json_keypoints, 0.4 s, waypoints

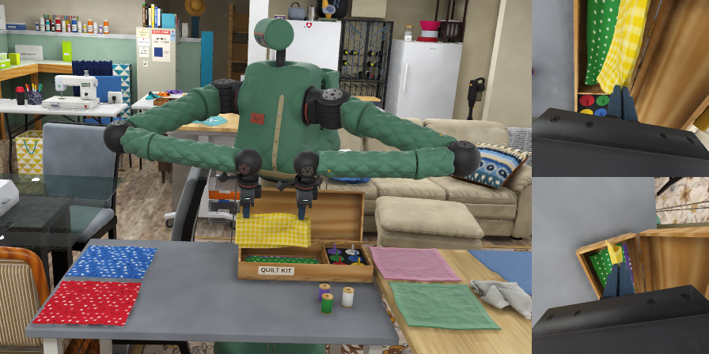R 525 111 209, -28 -15 -95, -85 -43 32, 2. L 440 278 209, -28 -14 -95, -85 -43 31, 2. Base. Camera 2056 880 836, -87 -40 -28, -43 90 5
{"right": {"points": [558.9, 128.7, 322.4, 534.6, 115.6, 205.1, 516.2, 106.3, 211.9]}, "left": {"points": [473.5, 294.6, 323.0, 430.7, 272.9, 212.5, 449.1, 282.3, 205.6]}, "base": [0.0, 0.0, 0.000]}

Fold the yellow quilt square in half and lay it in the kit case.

{"right": {"points": [497.8, 144.0, 311.9, 472.3, 130.2, 194.9, 453.9, 121.0, 202.1]}, "left": {"points": [412.0, 309.2, 312.8, 368.5, 287.6, 202.5, 386.7, 297.0, 195.6]}, "base": [0.3, -0.2, -0.001]}
